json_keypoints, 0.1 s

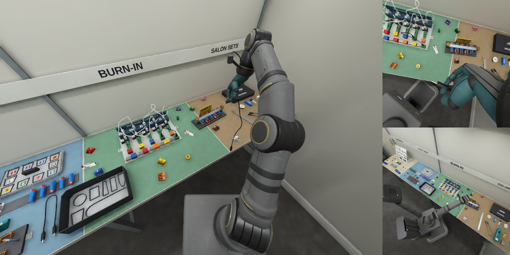R 450 -4 372, -69 18 -70, 72 7 -69, 2, tips 15 28 90, 15 47 92, 6 38 52. Base. Head 0 48. Camera 19 159 698, 67 0 -74, 0 -100 0
{"arm": {"points": [532.6, -24.7, 457.0, 442.2, -4.3, 379.9, 458.0, -2.8, 364.9], "thumb": [14.8, 28.4, 90.2], "index": [15.4, 47.3, 91.7], "middle": [5.7, 38.3, 52.2]}, "base": [0.0, 0.0, 0.000], "head": [0.000, 0.839]}

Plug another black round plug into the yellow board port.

{"arm": {"points": [530.1, -1.3, 459.4, 439.7, 9.5, 380.6, 454.2, 14.5, 367.3], "thumb": [15.9, 35.4, 87.2], "index": [16.7, 40.2, 87.5], "middle": [5.8, 38.3, 52.1]}}
